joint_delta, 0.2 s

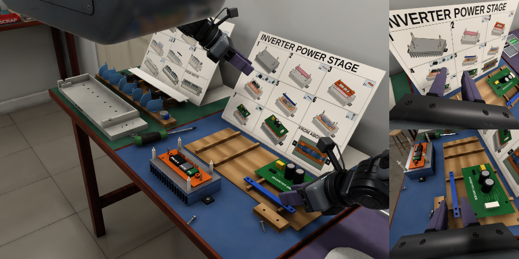R joints 38 55 -100 96 -8 11 -149, 316 -141 59, 12 76 -64, 99 -16 0, 30. L joints 76 53 -119 101 0 -9 -102, 549 170 207, 54 -55 -64, -71 -70 0, 34. Torso joints 593. Base. Camera -281 -431 601, 62 60 -51, 70 -72 -1

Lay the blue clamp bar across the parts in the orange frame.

R489481499467509511493500 B500500500
